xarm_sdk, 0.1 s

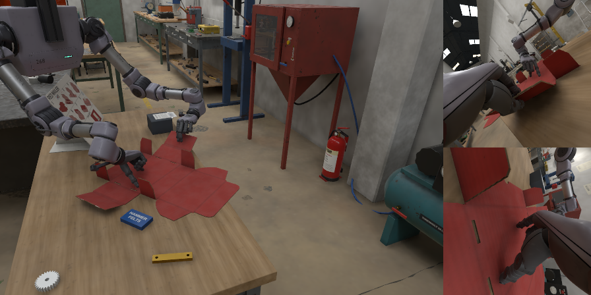R 557 -42 796, 41 29 -86, -53 85 3, 72, tips 15 -12 123, 26 107 124, 5 43 74, -11 40 66, -27 38 59. L 533 238 838, 19 -58 -79, -17 77 -61, 0, tips 15 -36 124, 21 -51 125, 5 -52 125, -11 -40 65, -27 -37 59. Base. Camera 1364 -749 1447, -47 76 -45, 85 53 1
right.set_servo_cartesian([556.5, -41.5, 795.5, 177.7, 30.3, -149.2])
right.set_gripper_position(639)
right.move_thumb(15.2, -11.9, 122.6)
right.move_index(26.1, 107.2, 123.6)
right.move_middle(5.0, 43.4, 74.3)
right.move_ring(-11.3, 40.0, 65.8)
right.move_little(-27.1, 37.7, 59.5)
left.set_servo_cartesian([532.5, 238.0, 837.8, -142.2, 3.0, -165.6])
left.set_gripper_position(0)
left.move_thumb(14.7, -36.4, 124.1)
left.move_index(20.7, -50.7, 125.4)
left.move_middle(5.0, -52.2, 125.2)
left.move_ring(-11.3, -40.2, 65.3)
left.move_little(-27.0, -37.5, 58.8)
base.move(0.0, 0.0, 0.0)

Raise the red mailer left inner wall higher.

right.set_servo_cartesian([550.9, -40.9, 782.6, 176.4, 29.6, -149.7])
right.set_gripper_position(507)
right.move_thumb(24.1, -8.2, 123.9)
right.move_index(26.1, 108.5, 122.5)
right.move_middle(5.0, 42.7, 74.0)
right.move_ring(-11.2, 40.0, 65.1)
right.move_little(-26.9, 37.7, 58.7)
left.set_servo_cartesian([530.9, 226.1, 857.4, -148.9, 4.5, -166.0])
left.move_thumb(18.6, -62.8, 112.2)
left.move_index(19.7, -37.0, 118.7)
left.move_middle(5.0, -39.6, 117.5)
left.move_ring(-11.3, -39.7, 63.0)
left.move_little(-27.0, -37.5, 56.4)
base.move(0.0, -0.1, 0.0)
